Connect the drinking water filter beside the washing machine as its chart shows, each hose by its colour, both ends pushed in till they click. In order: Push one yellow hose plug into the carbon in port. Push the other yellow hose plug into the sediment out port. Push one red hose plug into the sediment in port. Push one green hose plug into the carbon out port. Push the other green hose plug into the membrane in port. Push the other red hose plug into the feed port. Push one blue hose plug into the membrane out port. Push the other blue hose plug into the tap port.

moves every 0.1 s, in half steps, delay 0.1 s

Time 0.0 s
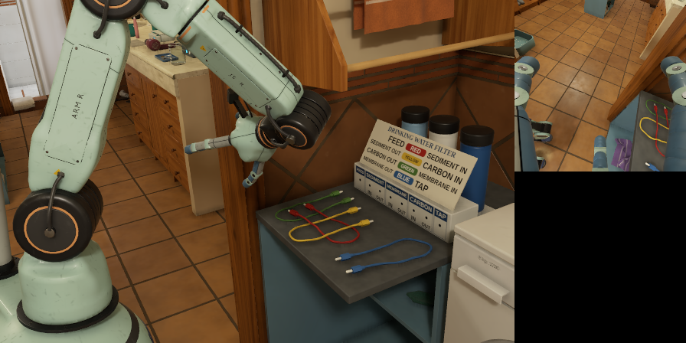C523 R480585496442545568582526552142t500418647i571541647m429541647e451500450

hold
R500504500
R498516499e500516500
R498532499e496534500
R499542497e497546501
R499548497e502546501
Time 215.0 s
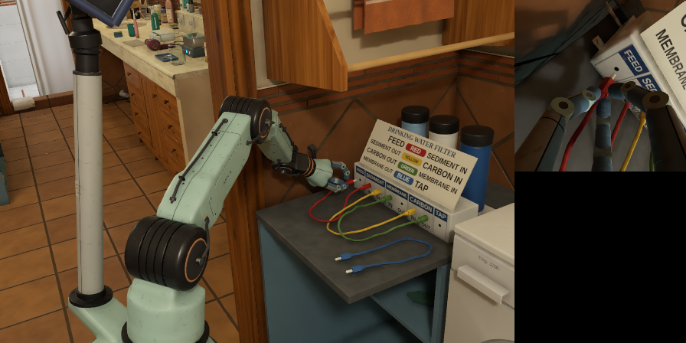C523 R557668624572555541563471428010t500492650i517510647m493509649e489582533

R509502504
R511502504
R510502506
R509500506
R509500504499500502500
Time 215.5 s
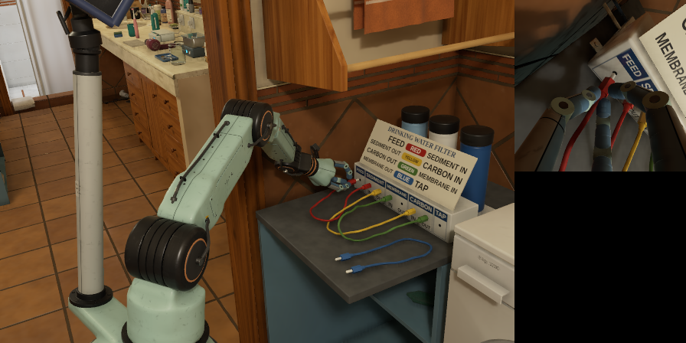C523 R559669625572555541563471428010t500492650i517510647m493509649e489584533

R509498506
R507498505499500504500
R507498505
R509496506
R509498504
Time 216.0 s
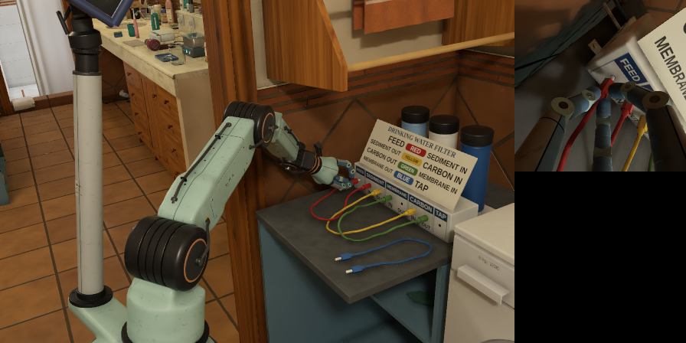C523 R561668626571557541564472428010t500492650i517510647m493509649e490585533

R511500504
R513500505500500500500
R513500505
R509500504
hold
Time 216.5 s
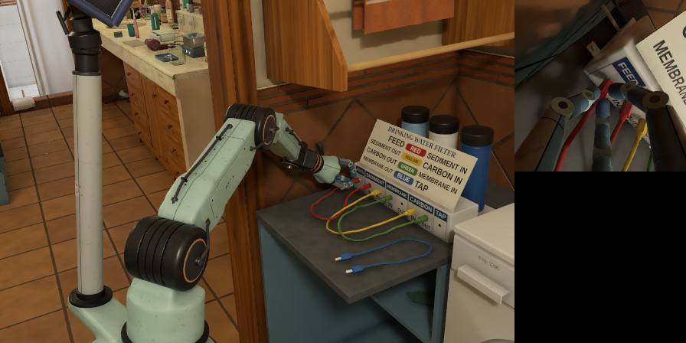C523 R562668627571558540564472428010t500491650i517510647m492508649e491586534

hold
Rt500498499m499499499
Rt500489499m491505500
hold
Rt500487499m492507500
Rt500495501
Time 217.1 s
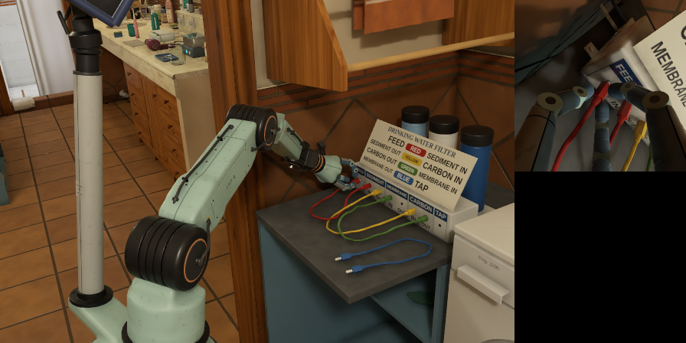C523 R564668627571558540564472428022t500481649i517510647m485512649e491587534

Rt500500499m500499500
Rt500503499m501496499
Rt500503498
Rt500502498m501497498
hold
hold
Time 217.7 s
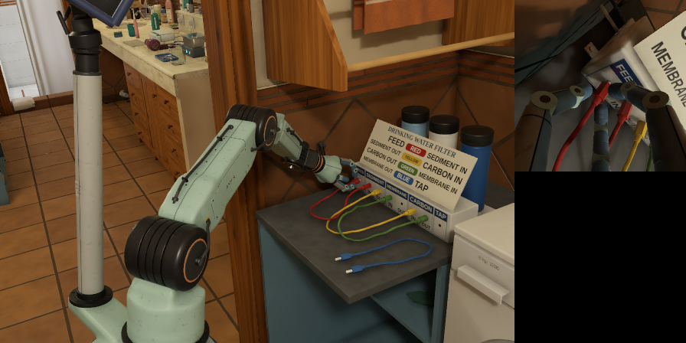C523 R564668627571558541564472428022t500481647i517510647m484510647e491587534

hold
R500506496502498494500
R497512490505496487500
R497512492506496485500
R497508497508496486500
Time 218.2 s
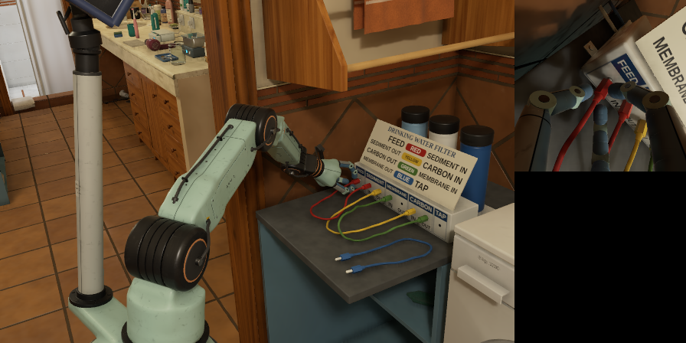C523 R563670626573552543563470429022t500481647i517510647m484510647e491587533

hold
R500500500501498496500
hold
hold
Rt500509500m509495500
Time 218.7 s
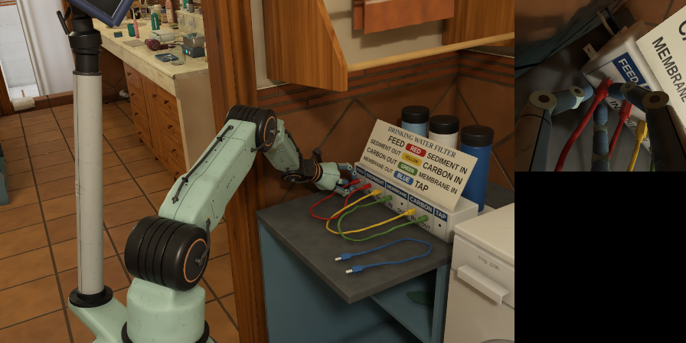C523 R563670626575547546563468429022t500481647i517510647m484510647e491587534

Rt500511500
Rm508495500
Rt500505499m506496499
Rt500507498m508493497
Rt500510496m511491494
Rt500512495m513489492
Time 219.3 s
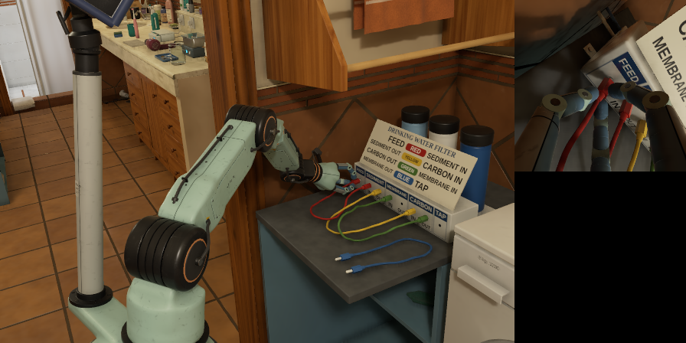C523 R563670626575547546563468429012t500489648i517510647m490507649e491587534

Rt500513493m515487490
Rt500514492m515485489
Rt500515490
hold
hold
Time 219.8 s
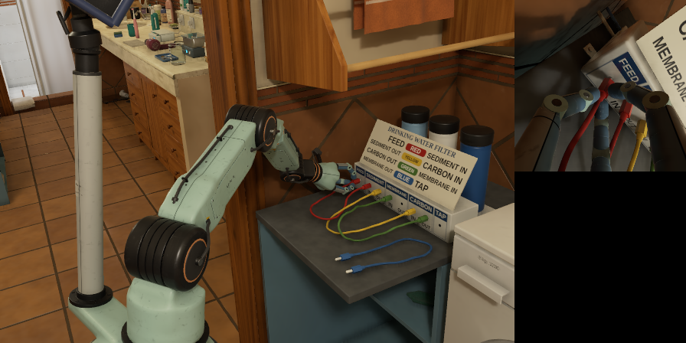C523 R563670626575547546563468429010t500491647i517510647m491507648e491587534

hold
R501498503
R501496503
R503496503
hold
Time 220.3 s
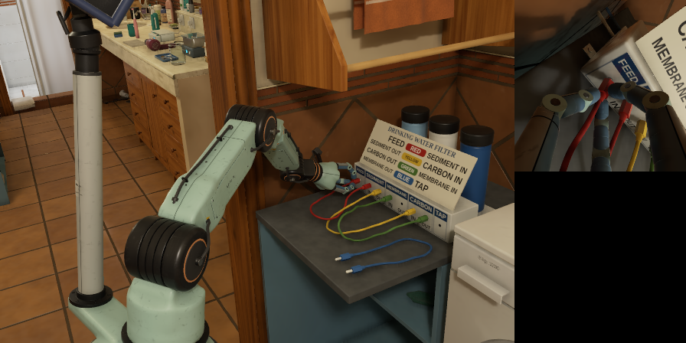C523 R563670626575547546563468429010t500491646i517510647m491507648e491587534

R503498503
hold
hold
R507498505
R509498506
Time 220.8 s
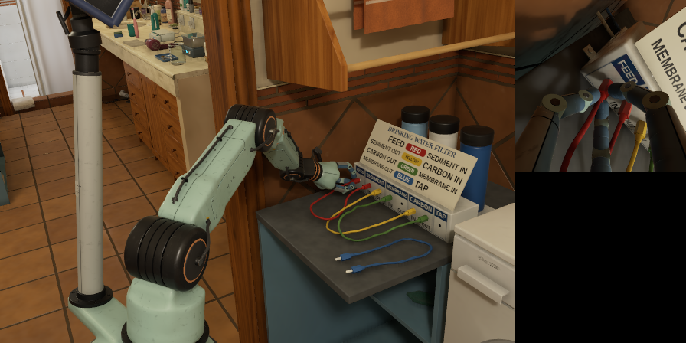C523 R563670627575547546563468429010t500491646i517510647m491507648e491587534

R511498504t500501500m503496498
R515498506t500501501m505493497
R516498508t500503501m507491495
R514498508t500506500m511489493
R515498506t500509497m515490491
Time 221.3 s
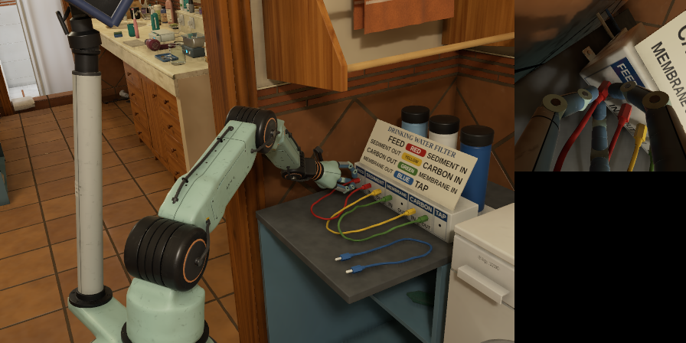C523 R564669628575547546564468430013t500489649i517510647m489505648e492588534

R519498505t500512495m517490490
R521496506
R523496507
Rt500504496m507498498
R525496508t500505494m510497496
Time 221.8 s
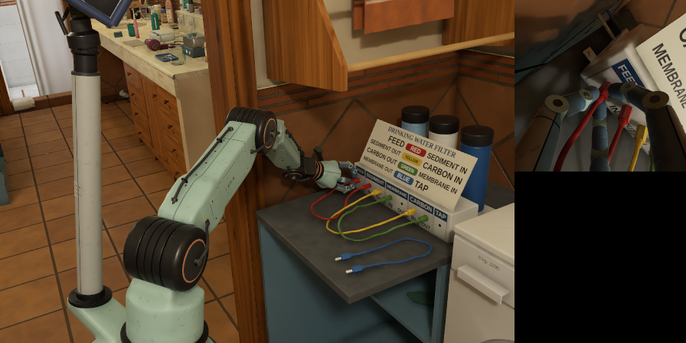C523 R564670628574548546564468430012t500490649i517510647m489505648e492589534

Rt500507492m514496495
Rt500511492m518497493
Rt500514493m519500494
Rt500517495m520502493
hold
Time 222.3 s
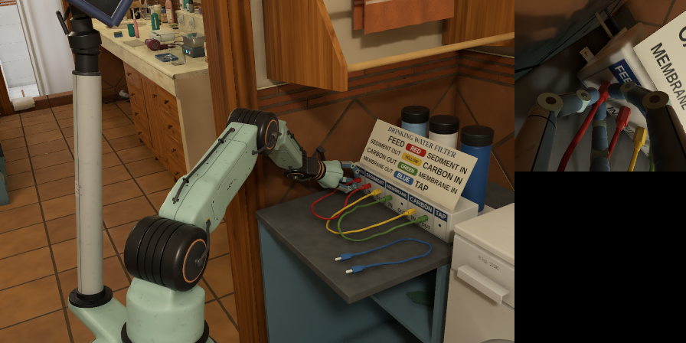C523 R565670628575548546564468430012t500490645i517510647m489506648e492589534

R513494505
R512494503t500499501m505495497
R509496499t500497501m508491495
R507498498t500496501
R503502499t500499499
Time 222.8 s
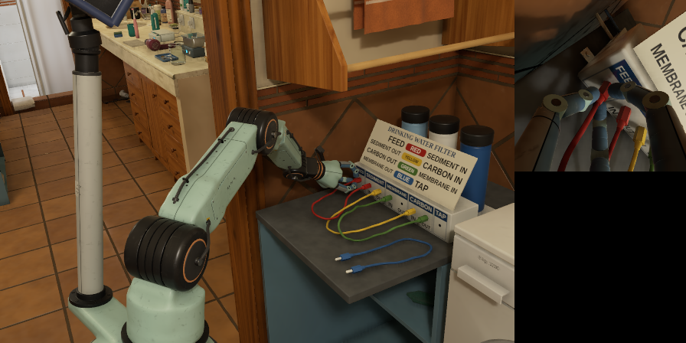C523 R565669628575547546563468429013t500490648i517510647m488505648e492589534

Rt500503499m508494496
Rt500507497m508494496
R502498501
hold
Rt500491500m497501500
Rt500487499m496502500
Rt500488498m495503500
